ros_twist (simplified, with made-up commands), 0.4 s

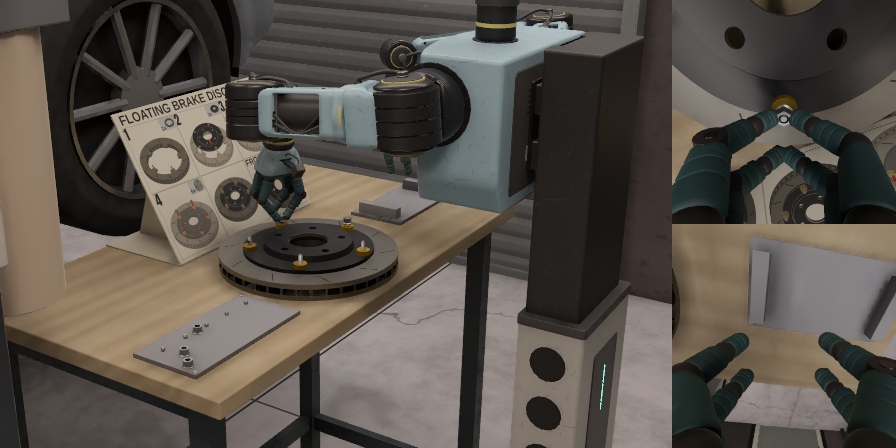R 382 -324 968, -10 -2 -99, 17 -99 0, 59, tips 19 -37 131, 19 38 131, -19 37 131, -19 -37 131. L 514 -55 916, 9 -5 -100, 44 90 0, 6, tips 19 11 130, 19 -11 130, -19 -4 128, -19 5 128. Base. Camera -565 1375 1546, 52 -78 -35, -84 -55 0

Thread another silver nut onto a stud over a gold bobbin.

right_twist: {linear: {x: 0.000, y: 0.000, z: 0.000}, angular: {x: 0.00, y: 0.00, z: 0.00}}
right_gripper: {position: 0.058}
right_thumb: {thumb_x: 0.000, thumb_y: 0.000, thumb_z: 0.000}
right_index: {index_x: 0.000, index_y: 0.000, index_z: 0.000}
right_middle: {middle_x: 0.000, middle_y: 0.000, middle_z: 0.000}
right_ring: {ring_x: 0.000, ring_y: 0.000, ring_z: 0.000}
left_twist: {linear: {x: -0.028, y: -0.019, z: 0.000}, angular: {x: 0.00, y: -0.01, z: -2.03}}
left_gripper: {position: 0.000}
left_thumb: {thumb_x: 0.000, thumb_y: 0.000, thumb_z: 0.000}
left_index: {index_x: 0.000, index_y: 0.000, index_z: 0.000}
left_middle: {middle_x: 0.000, middle_y: -0.002, middle_z: 0.000}
left_ring: {ring_x: 0.000, ring_y: 0.000, ring_z: 0.000}
cmd_vel: {linear: {x: 0.000, y: 0.000}, angular: {z: 0.000}}
